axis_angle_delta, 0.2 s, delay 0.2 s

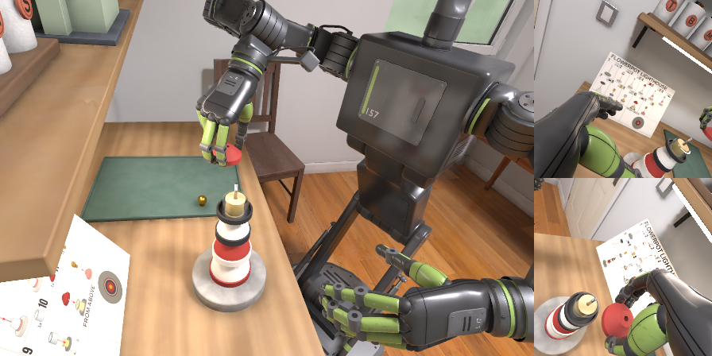R 478 -98 325, 0 -2 -100, 94 33 0, 46, tips 14 12 125, 24 72 126, 6 74 125, -11 43 55, -22 42 51. L 475 200 307, -1 -93 -38, -100 1 0, 96, tips 15 12 123, 21 -106 124, 4 -106 125, -13 -107 122, -28 -104 102. Base. Camera 756 286 625, -57 -57 -59, -76 64 12

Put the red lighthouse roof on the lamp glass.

right position: 0.7 4.3 -0.3; rotation: 0.03 -0.17 0.99 2.5; gripper: 3.1; thumb: 0.2 1.4 -0.2; index: -0.1 -0.7 -0.1; middle: 0.0 -0.7 -0.2; ring: 0.0 0.0 0.0; little: 0.0 0.0 0.0
left position: 0.0 0.1 0.0
base: 0.0 0.0 0.0
